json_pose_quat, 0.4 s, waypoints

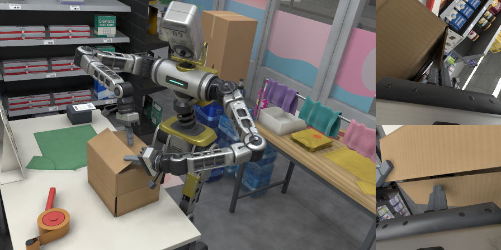R 394 -4 236, 11 32 -94, -33 -88 -34, 0. L 491 70 234, 17 -96 -24, 42 -15 89, 3. Base. Camera 1302 777 956, -77 -45 -46, -55 83 12
{"right": {"position": [0.394, -0.004, 0.236], "rotation": [0.172, -0.969, 0.175, -0.027], "gripper": 0.000}, "left": {"position": [0.491, 0.070, 0.234], "rotation": [0.612, 0.755, 0.223, -0.070], "gripper": 0.003}, "base": [0.000, 0.000, 0.000]}

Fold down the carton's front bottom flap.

{"right": {"position": [0.380, -0.001, 0.261], "rotation": [0.168, -0.970, 0.171, -0.030]}, "left": {"position": [0.497, 0.068, 0.248], "rotation": [0.556, 0.768, 0.285, -0.144], "gripper": 0.000}}
